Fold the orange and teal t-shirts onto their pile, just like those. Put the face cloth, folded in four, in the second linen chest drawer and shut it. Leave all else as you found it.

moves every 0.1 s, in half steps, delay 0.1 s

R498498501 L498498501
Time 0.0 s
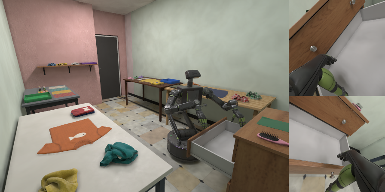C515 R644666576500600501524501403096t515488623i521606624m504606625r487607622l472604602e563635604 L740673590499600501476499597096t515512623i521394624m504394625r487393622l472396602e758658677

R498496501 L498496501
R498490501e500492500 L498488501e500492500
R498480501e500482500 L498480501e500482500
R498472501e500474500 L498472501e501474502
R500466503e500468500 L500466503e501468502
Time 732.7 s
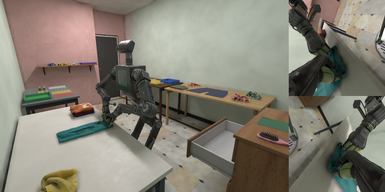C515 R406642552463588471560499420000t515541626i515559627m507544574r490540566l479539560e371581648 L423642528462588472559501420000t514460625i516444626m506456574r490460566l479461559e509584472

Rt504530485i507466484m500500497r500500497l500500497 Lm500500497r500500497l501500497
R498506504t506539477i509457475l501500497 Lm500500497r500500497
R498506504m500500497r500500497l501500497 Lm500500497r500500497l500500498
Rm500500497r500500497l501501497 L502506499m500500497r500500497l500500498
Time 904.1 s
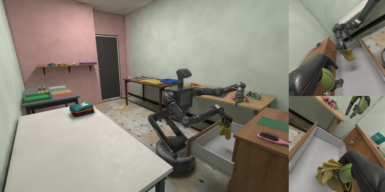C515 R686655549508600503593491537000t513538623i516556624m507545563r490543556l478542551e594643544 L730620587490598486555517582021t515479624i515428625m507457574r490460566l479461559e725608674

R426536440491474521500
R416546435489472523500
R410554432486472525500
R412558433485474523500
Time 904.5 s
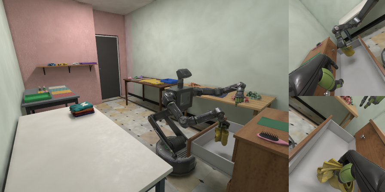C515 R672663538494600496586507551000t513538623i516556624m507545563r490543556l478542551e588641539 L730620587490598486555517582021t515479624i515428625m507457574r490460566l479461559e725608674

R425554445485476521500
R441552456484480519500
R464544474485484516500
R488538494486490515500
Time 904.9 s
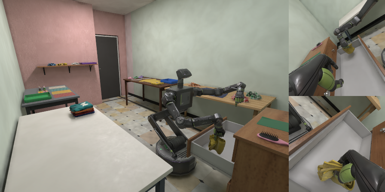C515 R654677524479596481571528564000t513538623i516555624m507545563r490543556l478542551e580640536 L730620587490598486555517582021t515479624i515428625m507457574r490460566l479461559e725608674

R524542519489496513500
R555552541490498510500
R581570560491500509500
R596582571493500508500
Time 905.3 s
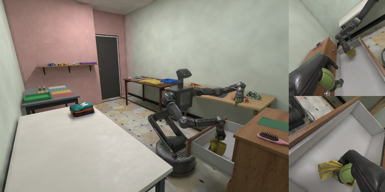C515 R661687529471592473566539564000t513538623i516555624m507545563r490543556l478542551e587642539 L730620587490599486555517582021t515479624i515428625m507457574r490460566l479461559e725608674

R594580570494500505500e597492565
R580570563e587476558
R560552545497500500500e572472551
R541536529e556476546
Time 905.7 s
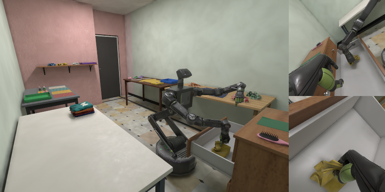C515 R680704543467590470564544563000t513538623i516555624m507545563r490543556l478542551e608640552 L730620587490598486555517582021t515479624i515428625m507457574r490460566l479461559e725608674

R519518516
hold
hold
hold
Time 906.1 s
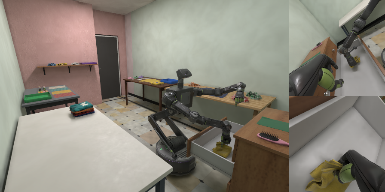C515 R684708546468590469564545562000t513538623i516555624m507545563r490543556l478542551e615637558 L730620587490599486555517582021t515479624i515428625m507457574r490460566l479461559e725608674

hold
R500496500
R502496503500500497500
R506496508502502496500
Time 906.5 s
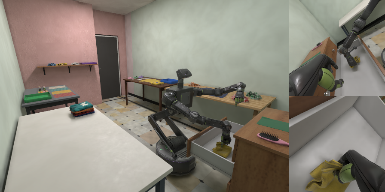C515 R684708546468590470565544562000t513538623i516555624m507545563r490543556l478542551e615637558 L730620587490598486555517582021t515479624i515428625m507457574r490460566l479461559e725608674

R504498509
R506496508503502498500
R506496508502502496500e504492499
R506496508502502496500
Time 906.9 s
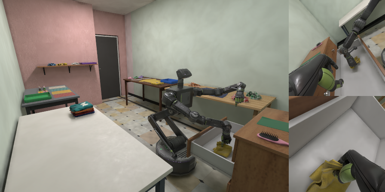C515 R686708547469591472566542562000t513538623i516555624m507545563r490543556l478542551e615637559 L730620587490598486555517582021t515479624i515428625m507457574r490460566l479461559e725608674

R503498508502502496500
R504498509503502498500
R504498509503502498500
R507496510502502496500
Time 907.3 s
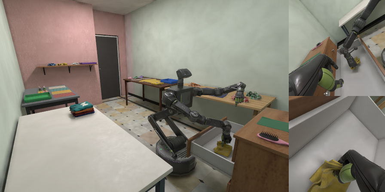C515 R687708549471592474568539562000t513538623i516555624m507545563r490543556l478542551e615636558 L730620587490598486555517582021t515479624i515428625m507457574r490460566l479461559e725608674

R506498508502502496500
R505496506502502496500e503494498
R504496509503502498500
R504496509503504498500
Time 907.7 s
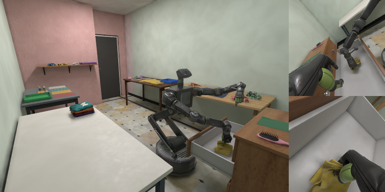C515 R689707551473593476570536561000t513538623i516555624m507545563r490543556l478542551e616636559 L730620587490598486555517582021t515479624i515428625m507457574r490460566l479461559e725608674

R504498509502504496500
R506498508502502496500
R506498508502502496500
R505496511502502496500
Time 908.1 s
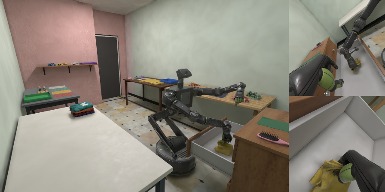C515 R691708553474594478572533560000t513538623i516555624m507545563r490543556l478542551e616636559 L730620587490598486555517582021t515479624i515428625m507457574r490460566l479461559e725608674

R504498509502502496500
R504498509503502498500e504494502
R504498509503502498500e506492501
R506498508502502496500
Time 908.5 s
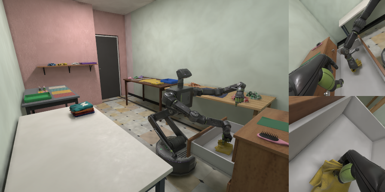C515 R692708555476595481574531560000t513538623i516555624m507545563r490543556l478542551e616636559 L730620587490598486555517582021t515479624i515428625m507457574r490460566l479461559e725608674

R504500509
R503502508502502499500
R503502508503502498500
R504502509502502496500
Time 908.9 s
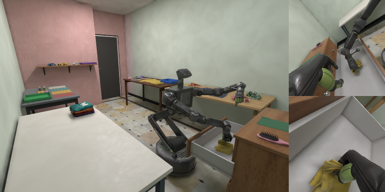C515 R693708556477596482575529559000t513538623i516555624m507545563r490543556l478542551e617636560 L730620587490598486555517582021t515479624i515428625m507457574r490460566l479461559e725608674

R503504508500502497500
R503506508500502497500
R503506508
R503504508502502499500e508494507
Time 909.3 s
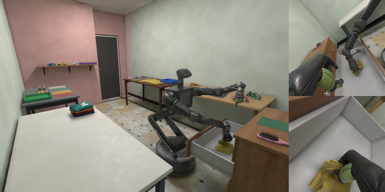C515 R695710558479596483577527558000t513538623i516556624m507545563r490543556l478542551e617637561 L730620587490598486555517582021t515479624i515428625m507457574r490460566l479461559e725608674

R502504506503502498500e506494505 Le500494503
R502504506
R501506509500502497500
R503506508500502497500
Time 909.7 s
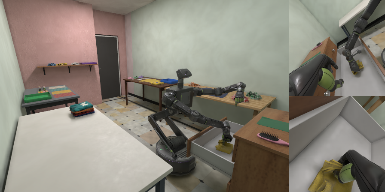C515 R696711560480597485578525558000t513538623i516556624m507545563r490543556l478542551e618636562 L730620587490598486555517582021t515479624i515428625m507457574r490460566l479461559e725607674

R502506506
hold
R500498503502500499500
R498498501
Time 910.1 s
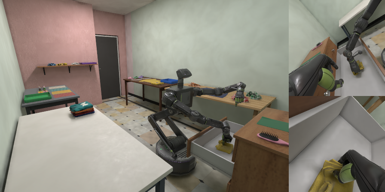C515 R697713561480597485578524557000t513538623i516556624m507545563r490543556l478542551e618637563 L730620587490598486555517582021t515479624i515428625m507457574r490460566l479461559e725608674

hold
hold
hold
R498498501500502497500t507535482i507467481
R500498503t506526488i505475487m500500502r500499502l501499501
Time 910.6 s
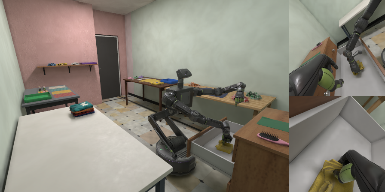C515 R697713561481597486578524557000t513538623i516556624m507545563r490543556l478542551e619637564 L730620587490598486555517582021t515479624i515428625m507457574r490460566l479461559e725608674

R500498503502502496500t503505497i501495497m500500504r500497503l501498505
R501496504t502488501i499512501m500499509r500498506l500499505
R501498504504502495500t502485501i498515501m500499506l500499504
Rt503485502i499514501r500500503
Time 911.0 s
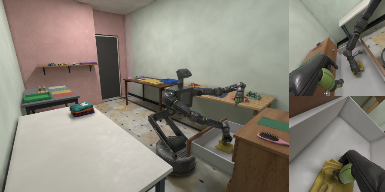C515 R697713562483598487580522556002t513535623i516559625m507544567r490540560l478540555e617638562 L730620587490598486555517582021t515479624i515428625m507457574r490460566l479461559e725608674

R498498501t501489501i499507500m500500502r500500502l500500502
Rt501493500i500501500r500500502
Ri500498500m500500502r500500502l500500502
Rt500499500m500500502r500500502
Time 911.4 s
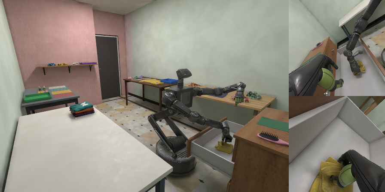C515 R698713562484598488580520556023t515520625i515572625m507543572r490540563l478540558e617639562 L730620587490598486555517582021t515479624i515428625m507457574r490460566l479461559e725608674

Rt500507499i501495499l501499501
Rt500517497i501488497m500500499r500500499l501500499
Rt501524495i502481495m500500497r500500497l501500497
Rt501519495i502484495m500500497
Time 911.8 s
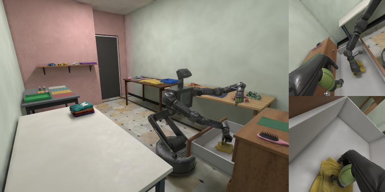C515 R698713562484598488580520556014t516526623i516566624m507543573r490540565l479539559e617639562 L730620587490598486555517582021t515479624i515428625m507457574r490460566l479461559e725608674

Rt500509498i501493498m500500497r500500497l501500498
Rt500504500i500498500m500500497r500500497l501501498
R498498501502500499500t500500501i500501501m500500497l500501498
R501496504503500498500t500499501i500501501m500500497r500500497l500500498
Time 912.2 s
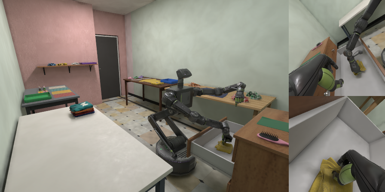C515 R698713562484598488580520556001t516535622i516558623m507543569r490540561l479540556e617639562 L730620587490598486555517582021t515479624i515428625m507457574r490460566l479461559e725608674

R503496508502502496500i500501501r500501498l500501498
R505496511504502495500t500499501m500501500r500502500l500500499
R505496511505500494500m500500502r500501502l500500501
R508494511504500492500m499500503r500500503l500499503e502496496
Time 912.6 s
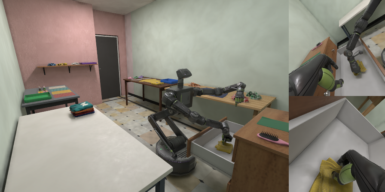C515 R699712564486599491581517556005t516533624i516562625m507544566r490541559l479541553e616639562 L730620587490598486555517582021t515479624i515428625m507457574r490460566l479461559e725608674

R507494510504502492500m499500503r500499503
R506492508505502494500i499500500m500500503l501499502
R507492510507500492500r500500502l501500502
R508488511506502491500m500500502
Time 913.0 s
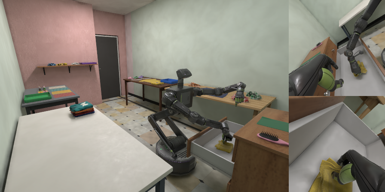C515 R701712566491599494582511556006t515532624i516562625m506544570r490541562l479540556e616639561 L730620587490598486555517582021t515479624i515428625m507457574r490460566l479461559e725608674

R507484510504504492500r500500502l500500501
R506474505504504492500t499500500e493494483
R506466505504504492500m500500501
R502458503505504494500l500500501
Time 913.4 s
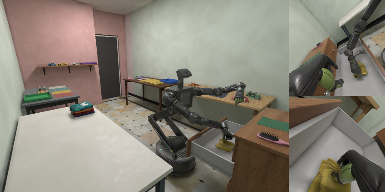C515 R703709568497600498584504554006t515532624i515563625m506543572r491541564l479540558e614639559 L730620587490598486555517582021t515479624i515428625m507457574r490460566l479461559e725608674

R497456500504506495500e482486469
R492452493504508495500m500500501e477480462
R486448491504510495500
R479444485502510496500
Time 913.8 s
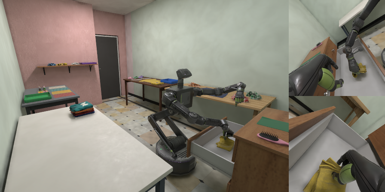C515 R703700568501600501586498550006t515532624i515563625m506543572r491541565l479539558e610636552 L730620587490598486555517582021t515479624i515428625m507457574r490460566l479461559e725608674

R476442481502508496500
R472438476502508496500
R466436473502508496500
R463436470500508497500
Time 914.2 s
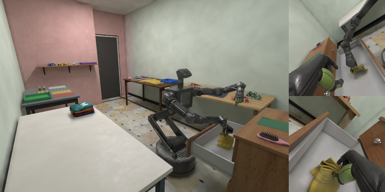C515 R699688564504600502589495544006t515532624i515563625m506543573r491541565l479540558e601632542 L730620587490598486555517582021t515479624i515428625m507457574r490460566l479461559e725608674

R462438468500508497500e457468462
R462438468503506498500
R462442468503506498500t501492500i500508500m500500501r500500502l500500501
R464446472502506499500
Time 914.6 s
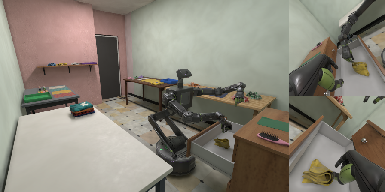C515 R691675557507600503592492539006t515532624i515562625m506543573r491541565l479540558e591626534 L730620587490598486555517582021t515479624i515428625m507457574r490460566l479461559e725608674

R477466482t500493500
hold
R498498501500500500500
hold
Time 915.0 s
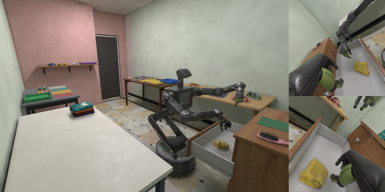C515 R686667553508600503593492537018t515524624i515570625m507543574r491541566l478539559e586623530 L730620587490598486555517582021t515479624i515428625m507457574r490460566l479461559e725608674

hold
R481490491 L489514495502502499500
R464484484 L483534490502506499500
R455482479500498497500 L481544487502508499500
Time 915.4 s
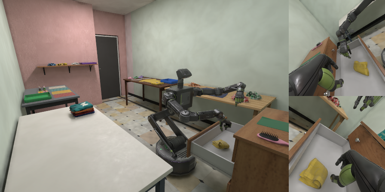C515 R685667552508600503593492536018t515523624i515570625m507543574r491541566l478539559e585623530 L730621587490599486556517581021t515479624i515428625m507457574r490460566l479461559e725608674

R452482475 L481548487504508499500
R450482475 L478552487504508499500
R450482475502498499500 L477554485503510498500
R448484473 L474558484503510498500
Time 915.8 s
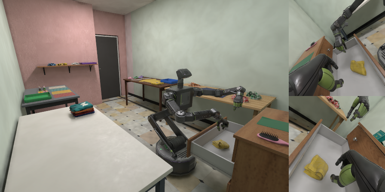C515 R676663547509600503592490537018t515523624i515570625m507543574r491541566l478539559e575622527 L726632584490599489561515578021t515479624i515428625m507457574r490460566l479461559e725612673

R447484472 L474560484504510499500
R448484473502498499500 L474562484504512499500
R448484473e451490494 L471564484503512498500e498518484
R451488474500498497500 L471566484503512498500
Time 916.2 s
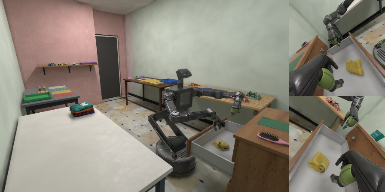C515 R665660541510599505592489538018t515523624i515570625m507543574r491541566l478539559e564622525 L720646581490599493567512573021t515479624i515428625m507457574r490460566l479461559e725617670

R454490474 L469564485504512499500
R458492476 L469566485504512499500
R462492478502498499500 L469566485503512498500
R466494480 L471566484503512498500
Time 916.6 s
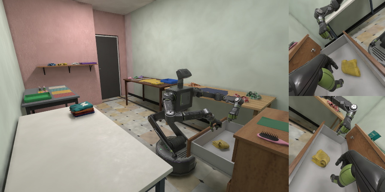C515 R655658536511599505591488539018t515523624i515570625m507543574r491541566l478539559e554620525 L714661578491600497574509567021t515479624i515428625m507457574r490460566l479461559e724622665

R471496481500498497500 L471564484504512499500
R477498485500498497500 L469564488504512499500
R481502487502496499500 L470560490503510498500
R483504487502496499500 L470558490503510498500e489520475
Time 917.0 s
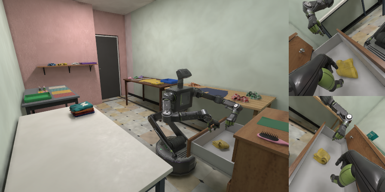C515 R649658531513599506590486540018t515523624i515570625m507543574r491541566l478540559e548621525 L708675575491600501579506560021t515479624i515428625m507457574r490460566l479461559e722628659

R483506487500496497500 L471558491503510498500e489518475
R486508488 L471554491503510500500
R489510488500496500500 L472552493503510500500
R492512489500496500500 L474546494502508499500
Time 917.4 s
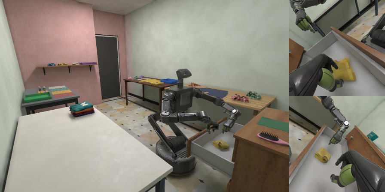C515 R646659529514599507589484543018t515523624i515570625m507543574r491541566l478539559e545622526 L702688573492600505584504554021t515479624i515428625m507457574r490460566l479461559e719633654

R494514492502496499500 L475546496502508499500
R495514494 L478540497502508499500
R498512494499498498500 L479538498502508499500
R499512496499498498500 L480532497502506499500
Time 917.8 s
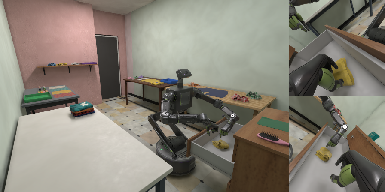C515 R645662527515599508588483545018t515523624i515570625m507543574r491541566l478540559e545624526 L697698572493600507587503549021t515479624i515428625m507457574r490460566l479461559e716638650

R499512496502498499500 L483528497502506499500
R500506497502498499500 L489516498
hold
L498498501
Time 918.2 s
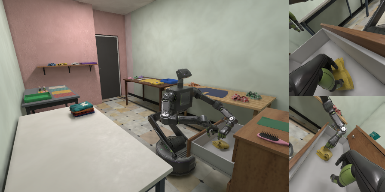C515 R645665525515598509587482546018t515523624i515570625m507543574r491541566l478539559e545625527 L693705571494599508589502545021t515479624i515428625m507457574r490460566l479461559e714641647

hold
hold
L501502502
L501508502
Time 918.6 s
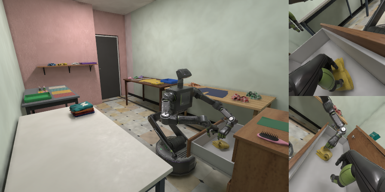C515 R645665525516598509587482546018t515523624i515570625m507543574r491541566l478540559e545625527 L693705571494599508589501545021t515479624i515428625m507457574r490460566l479461559e714641647

L501510502
L501508502
L501508502
L501510502501500502500
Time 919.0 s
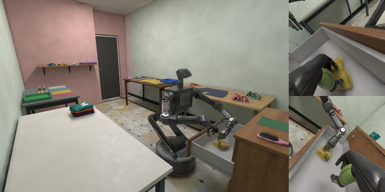C515 R645665525516598508587482546018t515523624i515570625m507543574r491541566l478540559e545625527 L693707572494599508589501545021t515479624i515428625m507457574r490460566l479461559e713642647

L501510502
L501510502
L501510502
L501508502
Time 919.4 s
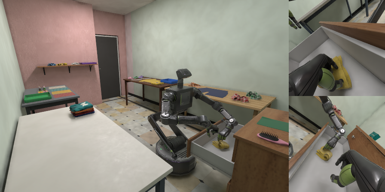C515 R645665525516598508587482546018t515523624i515570625m507543574r491541566l478539559e545625527 L694710572493599509589502545021t515479624i515428625m507457574r490460566l479461559e712643646

L498508501
L498508501
L501504502500498500500
L501498502
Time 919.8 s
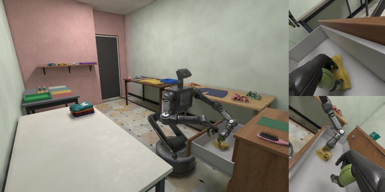C515 R645665525516598508587482546018t515523624i515570625m507543574r491541566l478539559e545625527 L694712572493599509589502545021t515479624i515428625m507457574r490460566l479461559e712644646

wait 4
L500498500
hold
L500498500
hold
hold
L500502500
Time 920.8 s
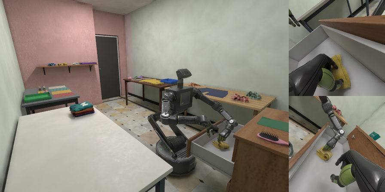C515 R645665525516598508587482546018t515523624i515570625m507543574r491541566l478539559e545625527 L694712572493599509589502546021t515479624i515428625m507457574r490460566l479461559e712644646

L500508500
L498514501
L498516501
L501512502
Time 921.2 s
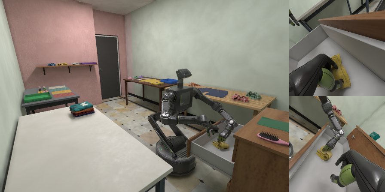C515 R645665525516598508587482546018t515523624i515570625m507543574r491541566l478539559e545625527 L694714571493599509589502546021t515479624i515428625m507457574r490460566l479461559e711645645

L501506502i500499500
Li499499500
hold
Li499498500
Lt499501500
L501504504i499498501
hold
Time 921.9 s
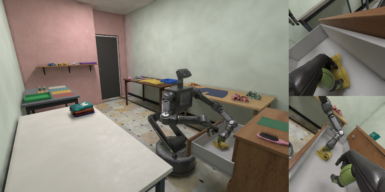C515 R645665525516598508587482546018t515523624i515570625m507543574r491541566l478539559e546625527 L694714571493599509589503546021t515478624i515428625m507457574r490460566l479461559e711645645

Lt500497500i500500501
L500506503t501492499i501506499m500500498r500500498l500500498
Lm500500497r500500497
Lt500496499i500504499m500500497r500500497l500500497
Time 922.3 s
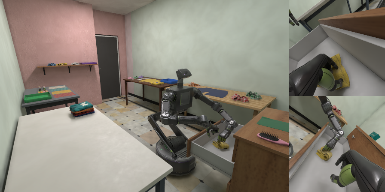C515 R645665525516598508587482546018t515523624i515570625m507543574r491541566l478539559e546625527 L694714571493599508589503546018t515476624i515429625m507457574r490460565l479461559e711645645

Li500502500m500500497r500500497
Lt500501500i500501500r500499498l500499498
Lt500493499i501508499l500499500
Lt501480494i502521494m500500499l500499499
Lt503468487i505533487m500500498r500499498l500500498
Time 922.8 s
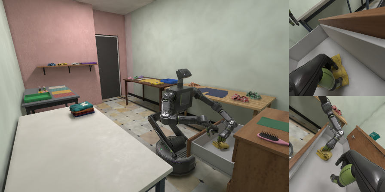C515 R645665525516598508587482546018t515523624i515570625m507543574r491541566l478540559e545625527 L694714571493599508589503546014t516473623i516431625m507456569r490459561l478460556e711645645

Lt504469486i506532485m500500497r500500497l500499498
L501506504m500500497r500500497l501499498
Lt503472487i506529486m500500497r500499497l501499498
Lt503471486i506530485l500499498
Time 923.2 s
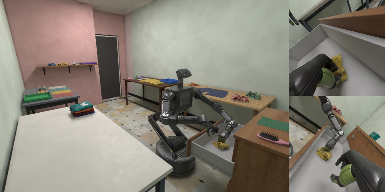C515 R645665525516598508587482546018t515523624i515570625m507543574r491541566l478539559e545625527 L694714571493599508589502546000t516462621i516440623m507456566r490459559l478459554e711645645

Li506531485m500499498
Lt503470485i506532484r499499499l500500499
Lm500499499
Lt503469484i506533483
hold
Li506533482
Lt503468484i506534482
L501506504
hold
Lt504467483
